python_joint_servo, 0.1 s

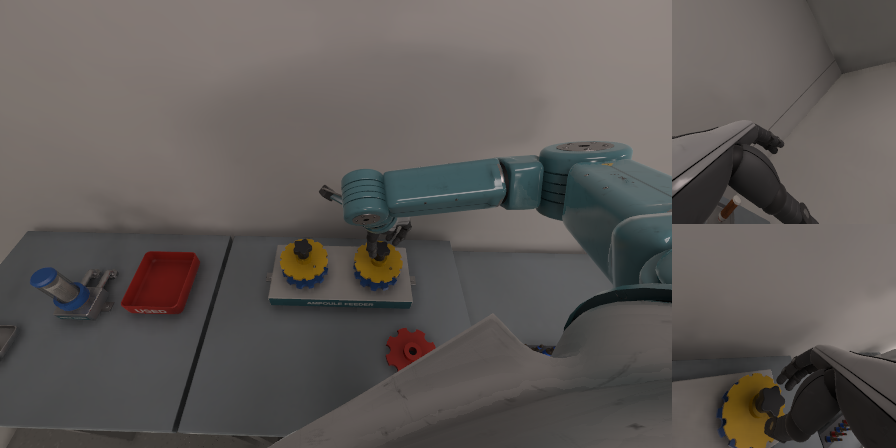R joints 54 50 -80 112 42 -106 141, 380 -303 1007, -3 10 -99, 18 -98 -11, 47, tips 9 15 124, 23 75 126, 5 78 126. L joints -34 16 11 114 44 28 56, 364 375 1142, 92 -36 13, -31 -90 -29, 96, tips 15 12 123, 21 -106 124, 4 -106 125. Torso joints 495. Base. Head -28 51. Camera 89 -36 1547, 56 -30 -78, -47 -88 0
right.servo_j([0.945, 0.874, -1.404, 1.957, 0.732, -1.845, 2.460])
right.gripper.move(0.047)
right.move_thumb(0.009, 0.015, 0.124)
right.move_index(0.023, 0.075, 0.126)
right.move_middle(0.005, 0.078, 0.126)
left.servo_j([-0.586, 0.272, 0.197, 1.982, 0.764, 0.492, 0.973])
left.gripper.move(0.096)
left.move_thumb(0.015, 0.012, 0.123)
left.move_index(0.021, -0.106, 0.124)
left.move_middle(0.004, -0.106, 0.125)
torso.move(0.495)
base.move(0.000, 0.000, 0.000)
head.move(-0.490, 0.890)

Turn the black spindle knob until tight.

right.servo_j([0.989, 0.869, -1.457, 2.035, 0.675, -1.922, 2.360])
right.gripper.move(0.060)
right.move_thumb(0.014, 0.009, 0.124)
right.move_index(0.021, 0.084, 0.125)
right.move_middle(0.005, 0.083, 0.126)
